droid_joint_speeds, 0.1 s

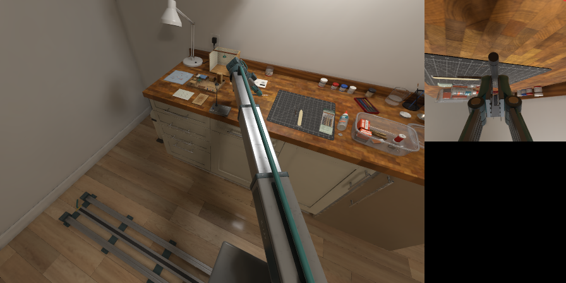R joints -29 94 281 231 -46 -98 -88, 958 322 77, 27 -66 -70, 93 38 0, 6. Torso joints 579. Camera 25 203 665, 59 27 -76, 42 -91 0

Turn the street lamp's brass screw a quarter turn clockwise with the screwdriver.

[0.00, 0.02, 0.001, 0.002, 0.00, -0.01, -0.01, 1.00, 0.000]
